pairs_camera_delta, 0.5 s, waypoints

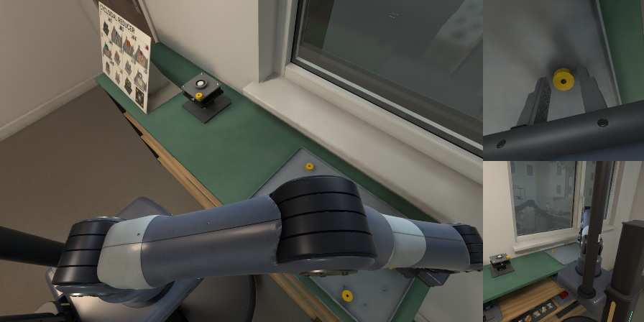R 394 265 586, 7 51 86, 65 63 -43, 35. Base. Camera 691, -7 -51 -86

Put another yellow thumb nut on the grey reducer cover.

position x=+0 y=+3 z=+4 grip=-35
